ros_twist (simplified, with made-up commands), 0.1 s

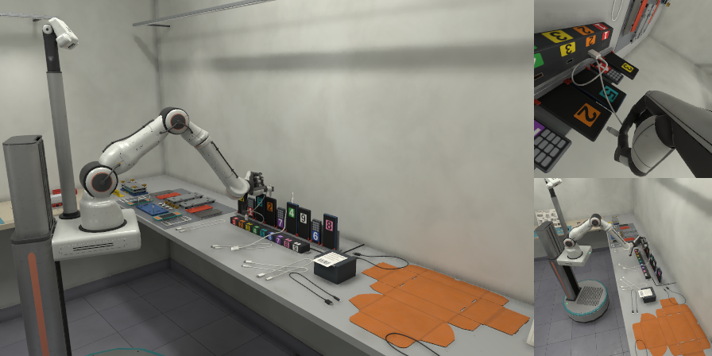R 844 275 982, 98 15 -13, -16 99 -6, 0, tips 24 56 155, 27 74 157, 10 64 89, -15 61 80, -31 59 72. Base. Camera 106 -1651 1538, 34 91 -24, 94 -35 -1

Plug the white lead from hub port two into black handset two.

twist: {linear: {x: -0.005, y: 0.011, z: -0.004}, angular: {x: -0.42, y: 0.29, z: 0.09}}
gripper: {position: 0.000}
thumb: {thumb_x: -0.005, thumb_y: 0.018, thumb_z: -0.010}
index: {index_x: 0.000, index_y: -0.010, index_z: -0.011}
middle: {middle_x: 0.000, middle_y: 0.000, middle_z: 0.000}
ring: {ring_x: 0.000, ring_y: 0.000, ring_z: 0.000}
little: {little_x: 0.000, little_y: 0.000, little_z: 0.000}
cmd_vel: {linear: {x: 0.000, y: 0.000}, angular: {z: 0.00}}
